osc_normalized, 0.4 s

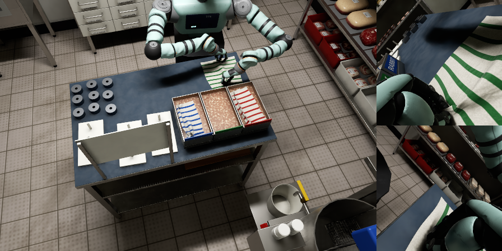R 310 94 863, -1 1 -100, -17 99 1, 3, tips 13 32 105, 18 41 105, 3 54 106. L 476 111 862, 0 -1 -100, -17 99 -1, 0, tips 14 -36 101, 18 -47 104, 4 -46 103. Base. Camera 1436 -189 2075, -50 4 -87, 8 100 0

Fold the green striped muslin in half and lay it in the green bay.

[0.004, 0.000, 0.031, 0.000, 0.000, 0.000, 0.84, -0.001, -0.030, -0.003, 0.001, 0.060, 0.006, -0.001, -0.041, -0.006, 0.004, 0.001, 0.019, 0.000, 0.000, 0.000, 1.00, -0.002, -0.008, -0.002, -0.003, 0.018, -0.004, 0.000, 0.012, -0.002, 0.000, 0.000, 0.000]
